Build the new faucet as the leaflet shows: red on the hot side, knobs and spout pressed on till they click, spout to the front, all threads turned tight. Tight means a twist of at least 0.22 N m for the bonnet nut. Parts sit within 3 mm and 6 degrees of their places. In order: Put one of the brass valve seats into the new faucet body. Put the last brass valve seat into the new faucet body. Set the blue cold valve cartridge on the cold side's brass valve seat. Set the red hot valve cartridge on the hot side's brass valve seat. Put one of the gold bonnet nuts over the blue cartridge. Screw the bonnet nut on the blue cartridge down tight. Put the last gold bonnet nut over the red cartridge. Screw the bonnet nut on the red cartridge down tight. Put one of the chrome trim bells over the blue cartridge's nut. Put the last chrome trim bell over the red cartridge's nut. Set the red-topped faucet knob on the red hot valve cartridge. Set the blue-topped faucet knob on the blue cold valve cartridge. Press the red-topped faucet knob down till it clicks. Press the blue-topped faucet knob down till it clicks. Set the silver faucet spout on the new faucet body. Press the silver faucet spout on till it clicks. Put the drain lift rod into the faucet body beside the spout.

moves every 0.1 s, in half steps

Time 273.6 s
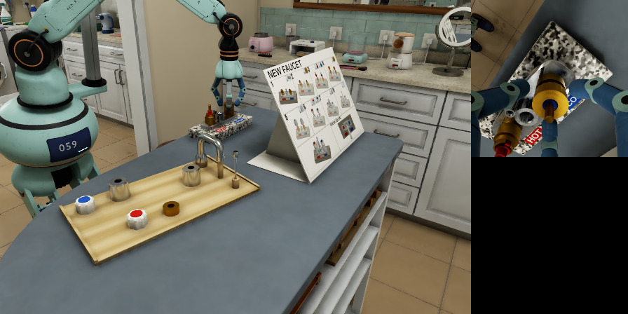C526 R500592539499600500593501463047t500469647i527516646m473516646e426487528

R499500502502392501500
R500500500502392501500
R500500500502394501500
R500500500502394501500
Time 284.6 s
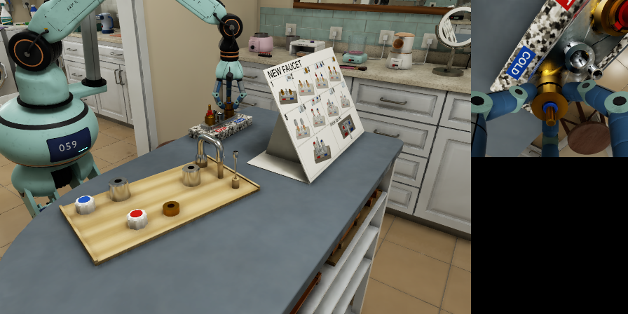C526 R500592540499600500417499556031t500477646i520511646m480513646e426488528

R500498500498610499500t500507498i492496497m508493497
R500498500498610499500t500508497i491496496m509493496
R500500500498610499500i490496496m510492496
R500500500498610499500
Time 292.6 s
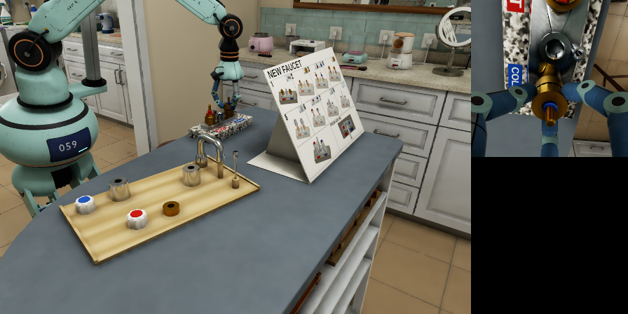C526 R500593540499600500457500590030t500477646i520511646m480512646e426488529

R500498500498608499500
R501498498498608499500
R501498498498610499500
R500498500498612499500
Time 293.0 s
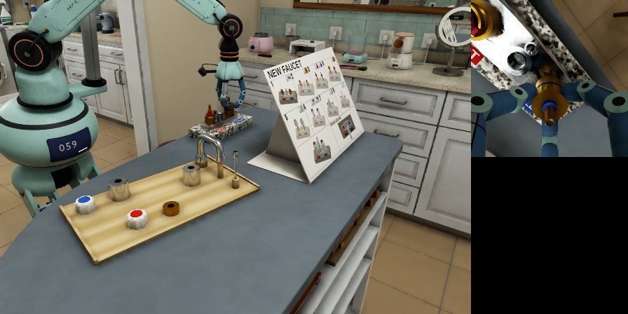C526 R500593540499600500538501593030t500477646i520511646m480512646e426488528

R500498500498610499500
R500498500498608499500
R500498500498608499500
R500498500498610499500
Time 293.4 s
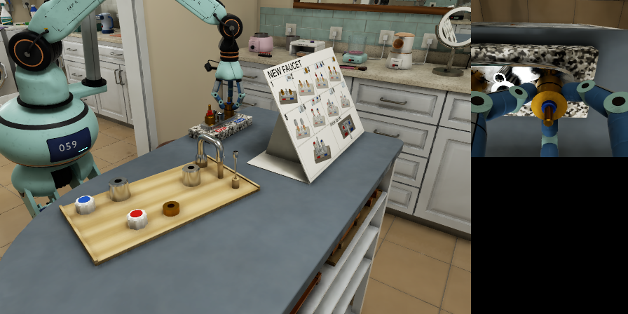C526 R500593540499600500594501535030t500477646i520511646m480512646e426488529

R501498498498610499500
R501498498498610499500
R500498500498610499500
R500498500498608499500
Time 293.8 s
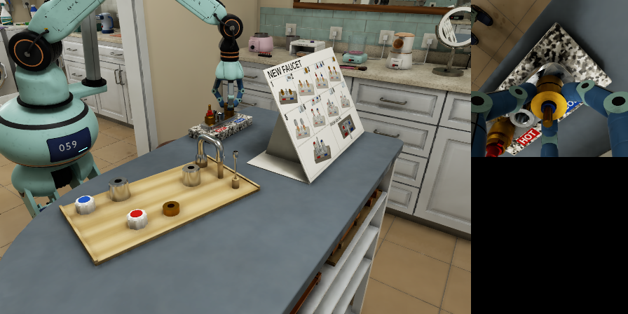C526 R500593540499600500589501454030t500477646i520511646m480511646e426488529

R500498500498610499500
R500498500498610499500
R498498499498610499500
R500498500498608499500i489497496m510492495
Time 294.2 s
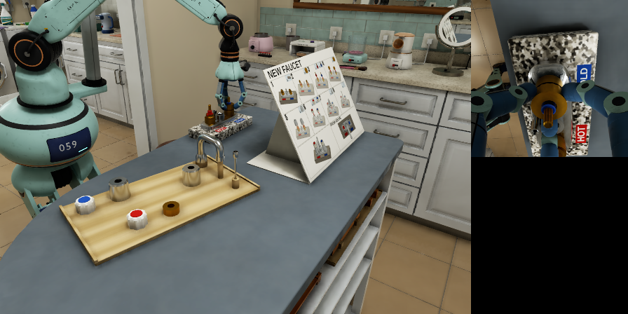C526 R500593540498600500525500403030t500477646i520511646m480511646e426488529

R500498500498610499500
R500498500498610499500
R500498500498610499500
R500498500496610499500
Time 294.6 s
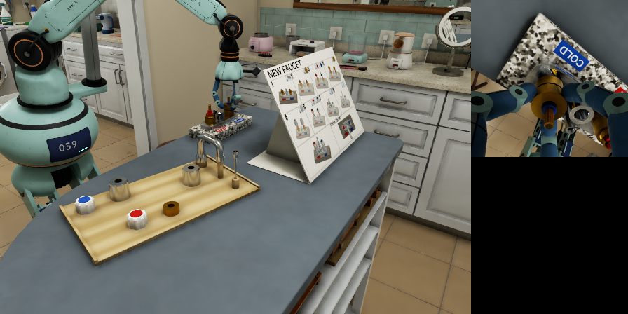C526 R500593539499600500445499416030t500477646i519512646m480511647e426488528

R500498500496610499500
R500498500498602499500
R500498500500562500500
R500498500500522500500
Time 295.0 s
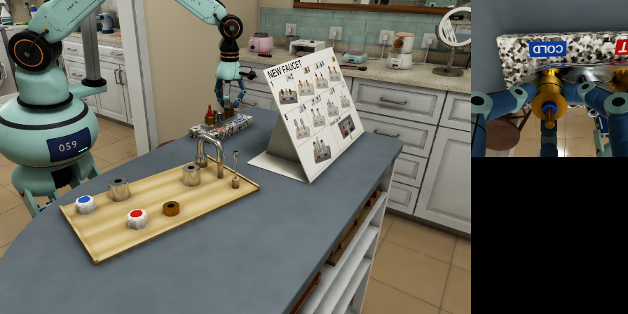C526 R500593539499600500408499461030t500477646i519512646m480511647e426488528

Rt500507497i492496497m509494496
Rt500505498i494497498m508495497
hold
hold
R500498500i493497497
R500496500
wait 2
Rt500504498i495497498m506496497
Rt500501499i498499499m502499499
R500498500t500499500i501501500m499501500
Rt500497500i503502500m497502500
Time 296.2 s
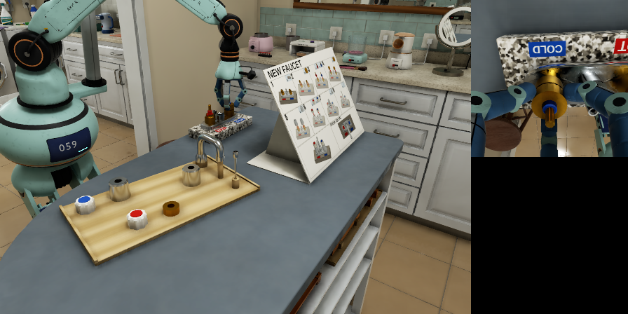C526 R500592539499600500408499461033t500476646i520513646m478512647e426488528

Rt500495500i504502500m496502500
Rt500493500i506503500m494504499
hold
Rm497502499
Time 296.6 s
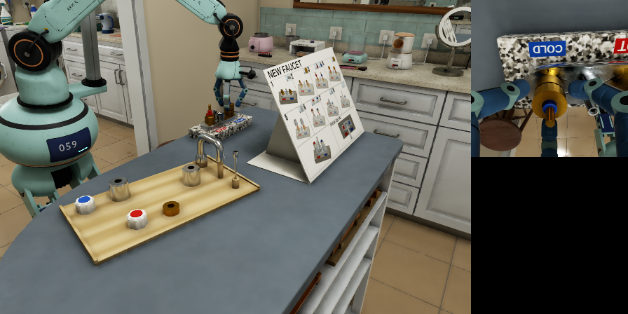C526 R500592539499600500408499461046t500469646i526516646m473516646e426488528

R500500500500494500500m499500500
R500500500500454500500
R500500500502412501500
R500500500502396501500
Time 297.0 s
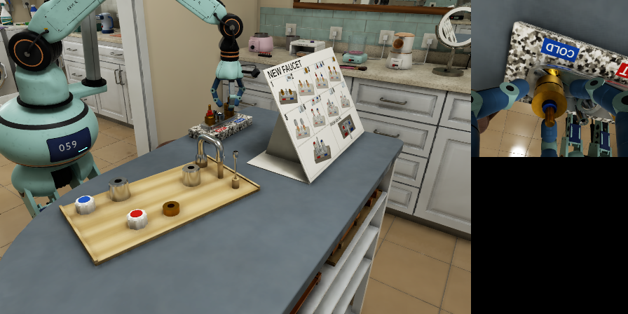C526 R500592540499600500434499425047t500468646i527516646m472516646e426488528

R500500500502392501500
R500500500502390501500
R500500500502390501500
R500500500502390501500
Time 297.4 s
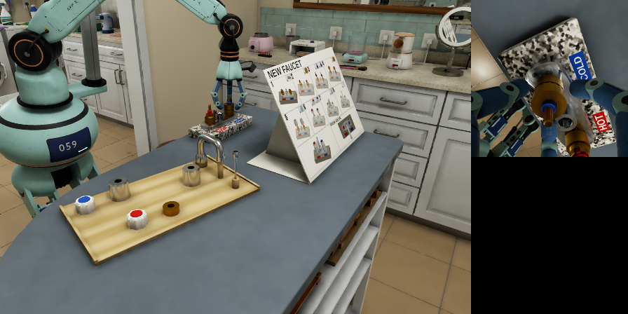C526 R500592539499600500511500401047t500468646i527516646m472515646e426488529

R500500500502392501500
R500500500502392501500
R500500500502390501500
R500500500502390501500
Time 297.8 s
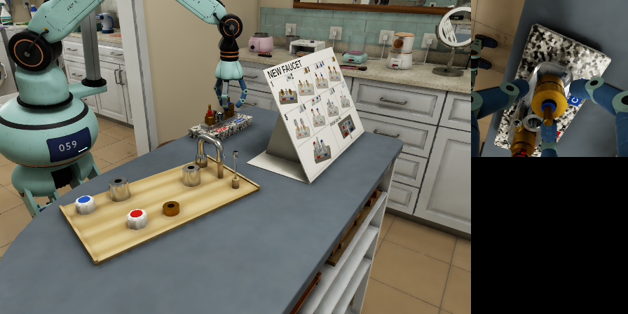C526 R500592540499600500581500441047t500468646i527516646m472515646e426488529

R500500500502390501500
R500500500502392501500
R500500500501392503500
R500500500501390503500
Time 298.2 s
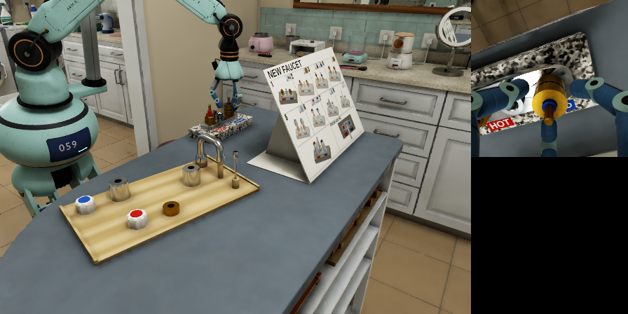C526 R500592539499600500598501520047t500468646i527516646m472515646e426488529

R500500500502388501500
R500500500502390501500
R500500500502390501500
R500500500502390501500
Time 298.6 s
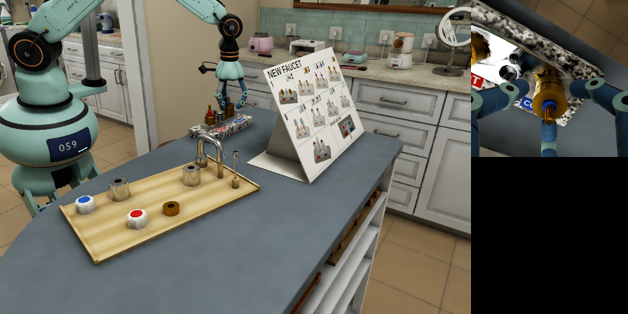C526 R500592540499600500550501586047t500468646i527516646m472515646e426488528

R500500500502390501500
R500500500502390501500
R500500500502390501500
R500500500502390501500
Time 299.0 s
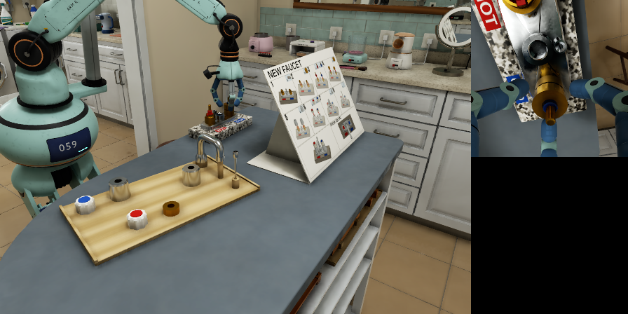C526 R500592539499600500470500595047t500468646i527516646m472515646e426488528

R500500500502392501500
R500500500502392501500
R500500500502390501500
R500500500502390501500
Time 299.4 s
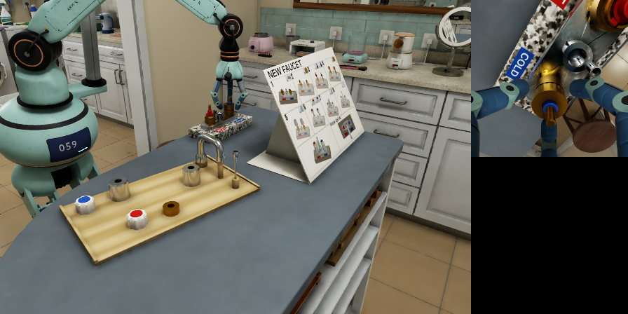C526 R500592539498600500409499542047t500468646i527516646m472515646e426488528

R500500500502398501500
R500500500500436500500
R500500500500476500500
hold
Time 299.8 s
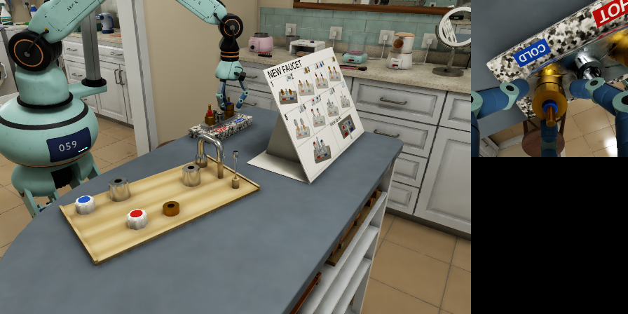C526 R500592540498600500400498504047t500468646i527516646m472515646e426488529

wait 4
R500502500
hold
hold
hold
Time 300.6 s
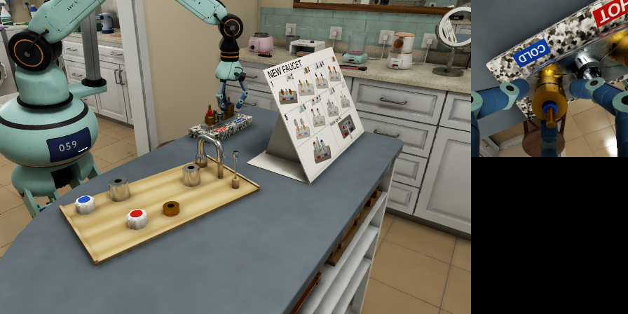C526 R500593539498600500400498504047t500468646i527516646m472515646e426488529

Rt500511500i492494500m510495500
Rt500502499i497497499m504498499
Rt500502500i498498500m503499500
Rt500504500i496498500m504498500
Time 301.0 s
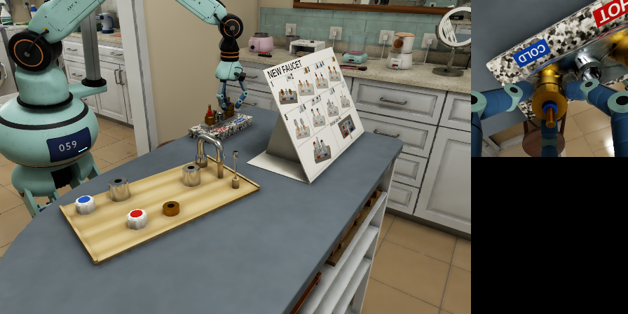C526 R500593539498600500400498504038t500472646i523513646m477513646e426488529

Rt500503501i497499501m503498501
Rt500504500i496498500m504498500
Rt500501500i498499499m502499499
Rt500504498i494496497m507497497
Rt500507497i490494495m511494495
Rt500508497i490494495m511494495
R500500500500524500500t500505498i494496497m508496497
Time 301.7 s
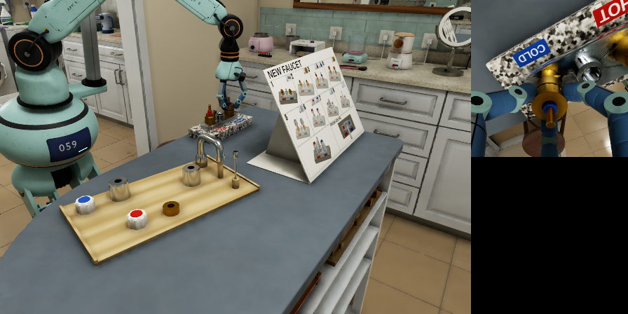C526 R500593540498600500400498507031t500477646i520511646m480512646e426488529

R500498500498568499500
R500498500498596499500m507495497
R500498500498604499500i492498497
R500498500498608499500t500506498i490497497m508493496
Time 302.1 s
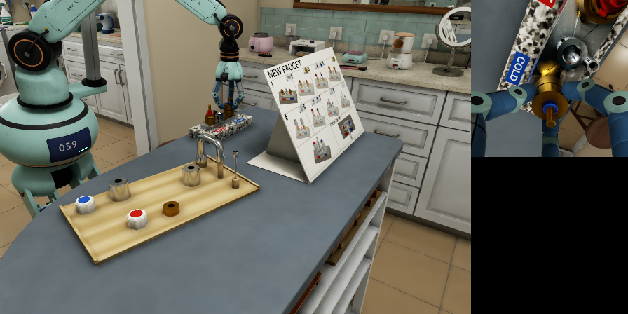C526 R500593540499600500428499570031t500477646i521511646m480513646e426488528

R500498500498608499500i489497496m509492496
R500498500498608499500t500507497m509492495
R500498500498606499500
R500498500498606499500
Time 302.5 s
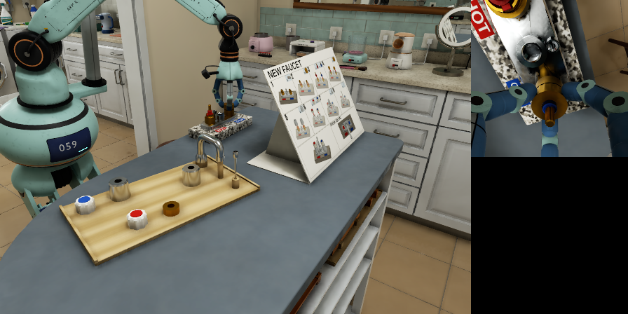C526 R500593540499600500501500600030t500477646i520511646m480512646e426488528

R500498500498606499500
R500498500498608499500
R500498500498606499500
R500498500498606499500
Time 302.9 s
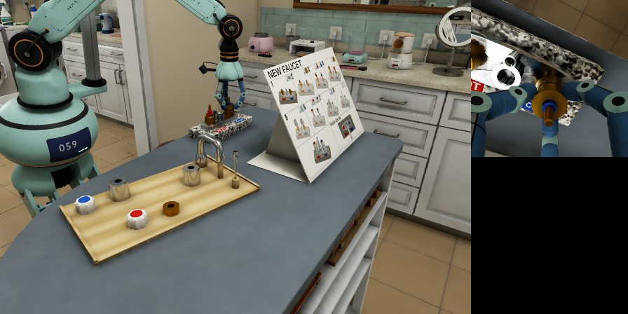C526 R500593540499600500573501568030t500477646i520511646m481512646e426488528

R500498500498608499500t500504499i492499498m504494498
R500498500498608499500
R500500500498606499500t500505498i491499497m504492497
R500500500498606499500t500507497i490498496m506491496
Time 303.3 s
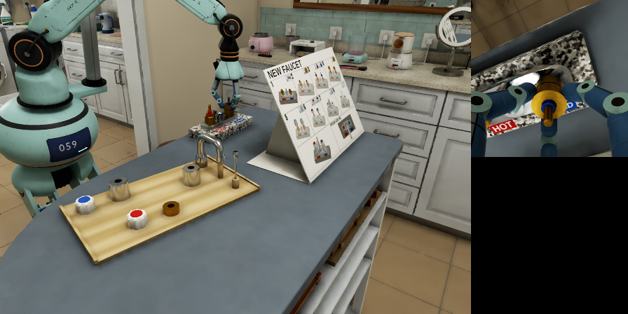C526 R500593540499600499600501493031t500476646i520511646m480511646e426488529

R500500500500606500500t500507497i490496496m508493496
R500500500500606500500i491498496m507493496
R498500499498608499500i491496496m508492496
R498500499498608499500t500505499i494498498m505494498
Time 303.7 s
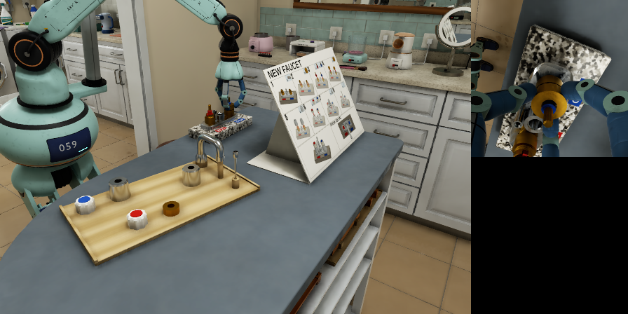C526 R500593540499600500564501423031t500477646i521509646m480513646e426488529

R500500500498606499500t500506498i491500497m505491497
R500500500498606499500i489499496m507492496
R500500500498606499500t500505498i492500497m505494497
R500500500498584499500m506495497
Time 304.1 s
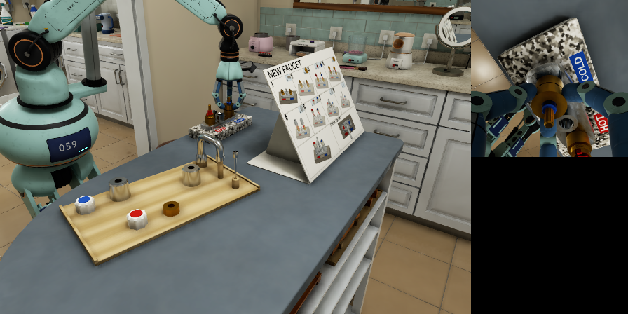C526 R500593540499600500492500400031t500477646i520512646m479511646e426488528

R500498500498540499500i493498497
R500498500500510500500i492497497m506494497
Rt500507498i491497497m507492497
Rt500507497i490496496m508492496
Rt500504498i495498498m504496498
Rt500500499i500501500m499500500
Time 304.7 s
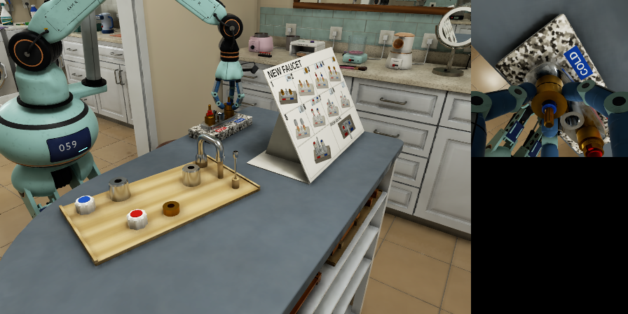C526 R500593540499600500482500402032t500476646i521511646m480512646e426488528

Rt500498500i502502500m498501500
Rt500496500i504502500m496502500
Rt500496500i503502500
hold
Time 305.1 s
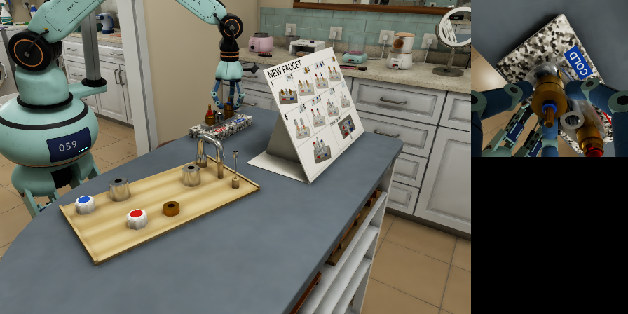C526 R500593540499600500482500402040t500471646i524514646m476514646e426488528

Ri502501500m498501500
hold
R500500500500494500500t500499500i501501500
R500500500500480500500m499500500
R500500500500472500500
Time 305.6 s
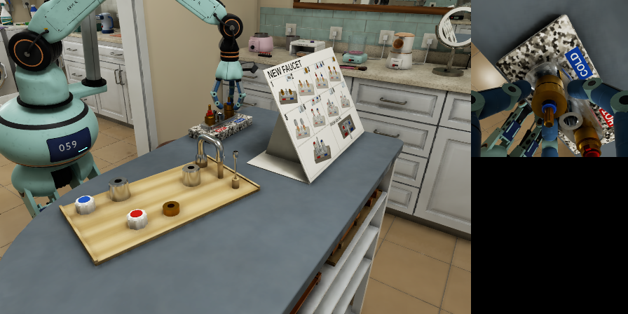C526 R500593540499600500488500401043t500470646i525515646m475515646e426488528

R500500500500470500500
R500500500500476500500
hold
hold
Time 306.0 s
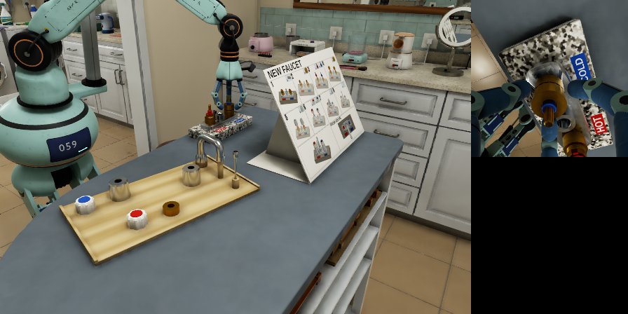C526 R500593540499600500505500400043t500470646i525515646m474515646e426488529

hold
Rt500510500i492495500m508495500
Rt500505499i493496498m508496498
Rt500502500i498499500m503498500
Rt500500501i499500500m501500500
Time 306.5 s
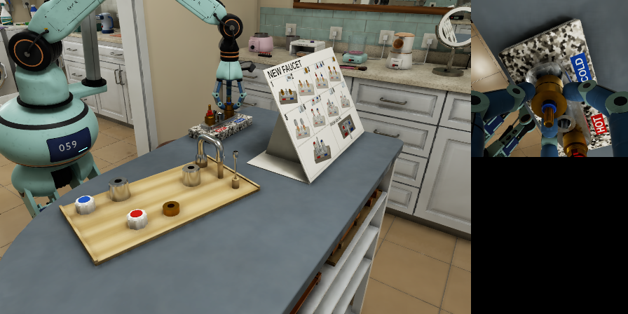C526 R500593540499600500505500400034t500475646i521512646m479512646e426488529

Rt500511496i487493494m513492494
Rt500519492i477487488m523487487
R500498500500508500500t500515493i481489490m520489489
R500498500500522500500t500517492i479488488m522487487
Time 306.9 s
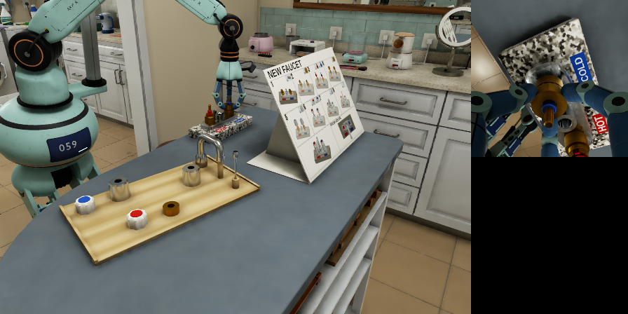C526 R500593540499600500500500400029t500477646i519510645m481512646e426488529

R500498500500534500500i478488488
R500498500500536500500t500520491i474487485m524484485
R502498501498536499500t500522489i471487482m525482482
R502498501498538499500t500524487i467487479m526479480
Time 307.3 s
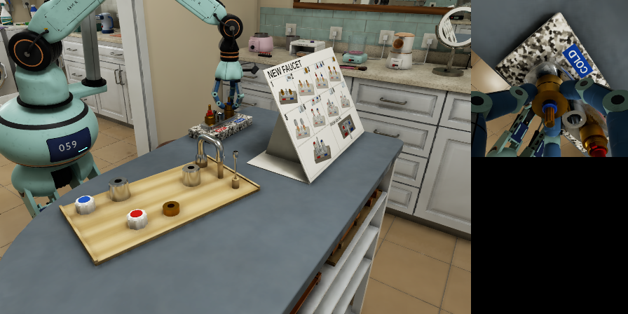C526 R500593540498600500473499404028t500478646i521508645m484514645e426488529

R502498501500538500500i467488479
R501498498500538500500m525477480
R501498498498538499500t500523488i466489479m525476480
R501496498498538499500
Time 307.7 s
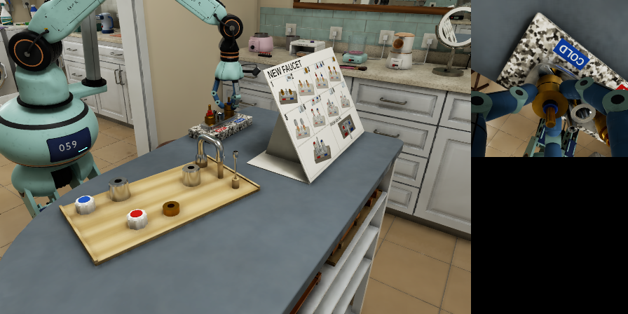C526 R500593540498600500448499414028t500478645i521507645m484515645e426488529

R501496498498530499500i465491479m524475480
R501498498498516499500
Ri466493480m523472480
R497496501i467495481
Rm523471479
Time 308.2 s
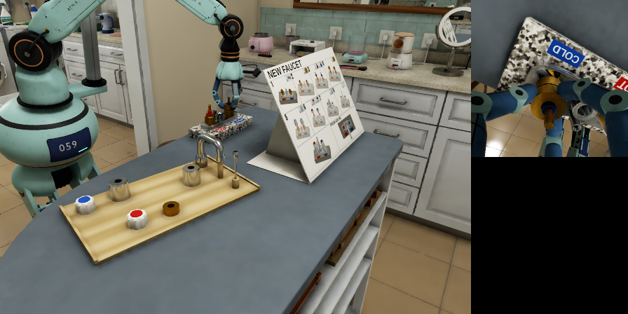C526 R501593539498600500440499420028t500478645i519506645m483516646e426488529

R497496501500510500500
R497496501501524498500i466496480m523470479
R497498501501526498500
R497498503498516499500i466497481m522468479
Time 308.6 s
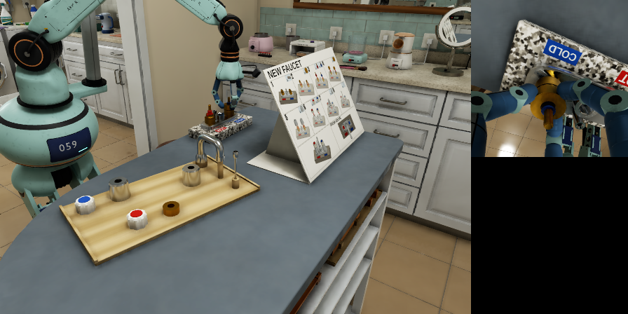C526 R501593539499600500431500428028t500478645i519506645m484516645e426488528

hold
R499498504500502500500t501524488i466499481m521467478
hold
Rt501524488i466500481m521465478
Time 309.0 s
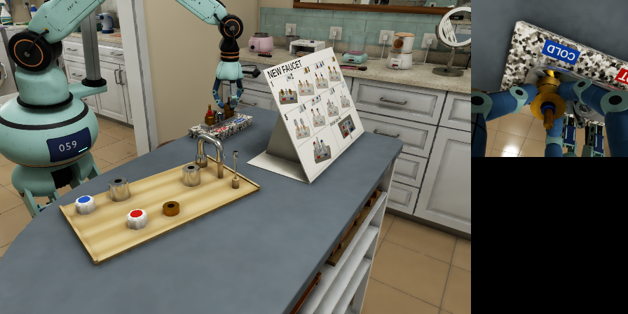C526 R500593539499600500430499429028t500477646i517511645m483516645e426488528

R499498504500510500500
R500498504500526500500i482484487m520466477
R504500501500528500500i501482498m519469479
R500500494t500517491i505487503m520503492
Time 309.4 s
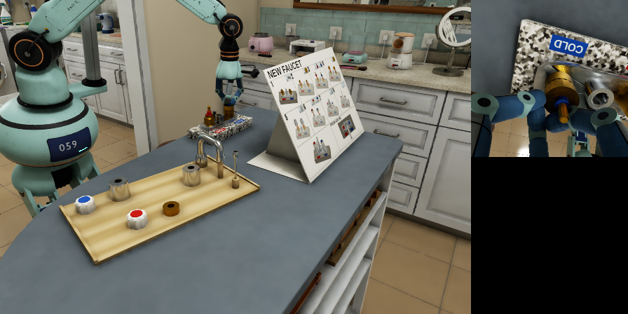C526 R500592540499600500421499439011t500487642i490509631m490490636e426488529

R500500496t500492505i530503517m491517511
Ri536506517
Rt500492504i539506516m488515509
R503504499500500500500t500497501i540506514m492512505
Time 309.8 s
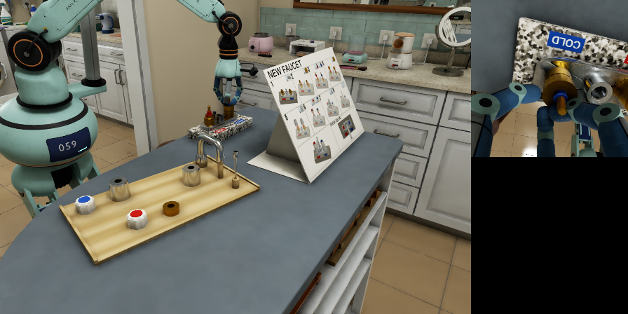C526 R499591540499600500420499440016t500480647i498510638m484505646e426487529

Rt500500499i543507513m498505501
Rt500501499i544506512m500502500
Ri543506510m501500500
Ri545505509
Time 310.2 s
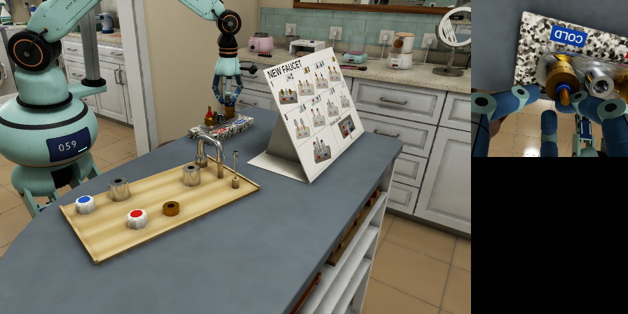C526 R499590541499600500419499441020t500480646i507512642m482510647e425486529

R508518490i547505509
R512530485i547507508
R513538483500496500500i547506508
R510538485i549506508
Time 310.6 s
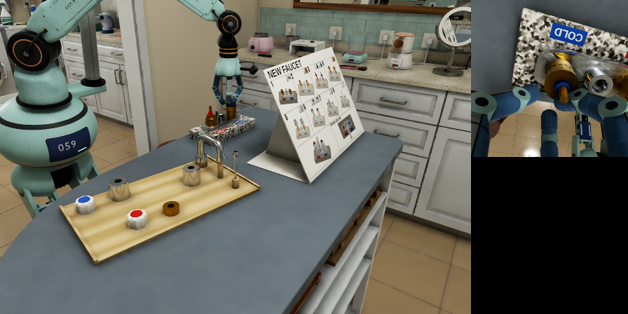C526 R500590540500600500420500440019t500480646i508509641m483510647e425487529

Ri551507509
R510536491502498501500i553507509
Ri555507509
Ri556507509
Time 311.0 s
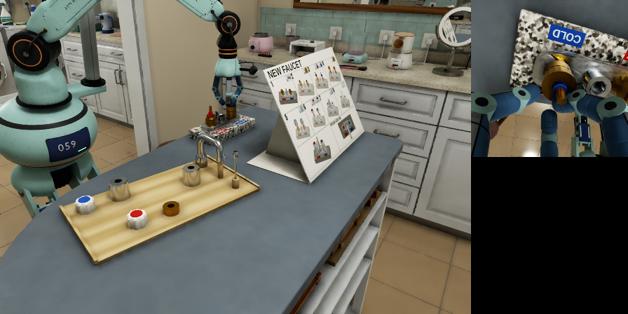C526 R500590540501600499420500440018t500480646i507508640m483510647e425487528

Rt500491501i565513505m493505500
Rt500489500i568514503m491506499
Ri567513503m492505500
Ri563513503
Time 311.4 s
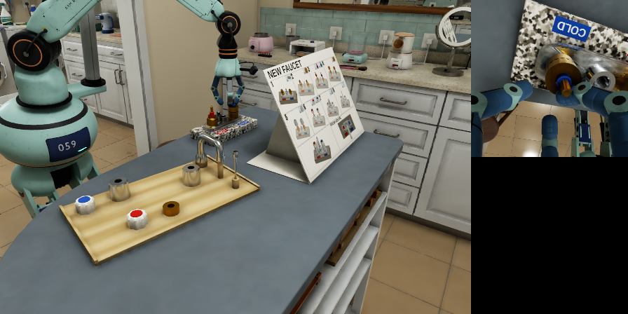C526 R500591540501600499420500440036t500471646i518507640m475514646e425487529

hold
Ri555513504
Ri554514504
hold
Ri554515504
Ri553515504
Ri553516504
R508528490
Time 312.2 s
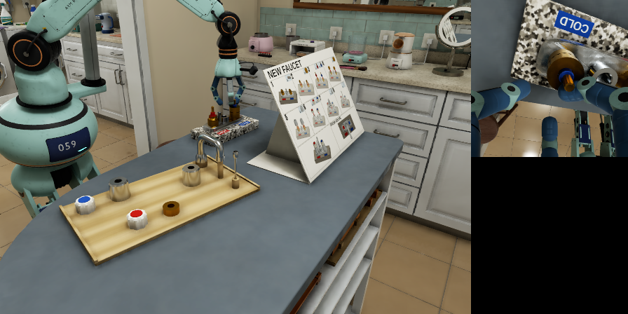C526 R500591540501600499420500440039t500469646i521506639m474515647e425487529

R508520490i552517505
R509510488
R507502488i547519504
R508504490i535515501
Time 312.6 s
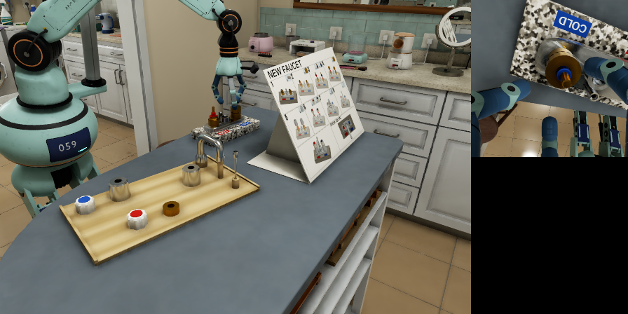C526 R501590538500600499420500440068t500469646i562519647m474515647e425487528

R514498486i481500502
R517498477502494501500i463492502
R521502472502480501500i464490500
R520506475500468500500i478494498
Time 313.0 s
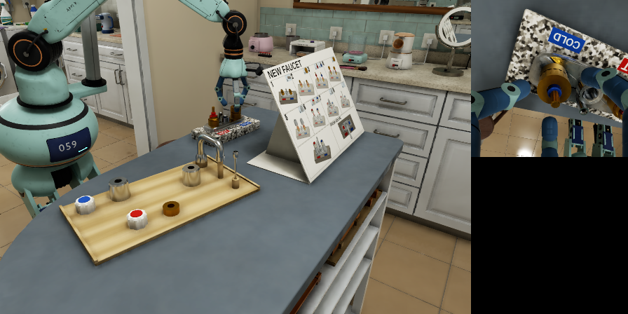C526 R505590534500600501425500434052t500469646i537518648m474515647e427489526

R511512487500462500500
R503516497500462500500
R500518500500462500500
R500518500500462500500i499500500
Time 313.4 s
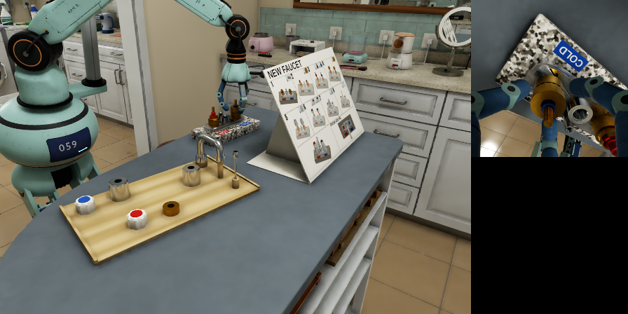C526 R506593532500600500447500415046t500469646i528515647m474515647e429492525

R498516499500462500500
R498512499500466500500
hold
hold
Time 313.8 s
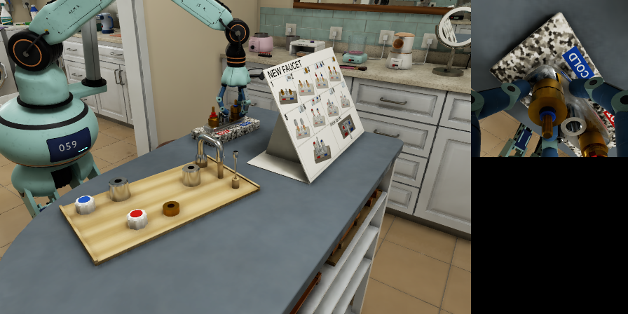C526 R506596532499600500467500406045t500469646i527515647m474515647e430493525

R501490503500500500500
R501482503
R499486502
hold
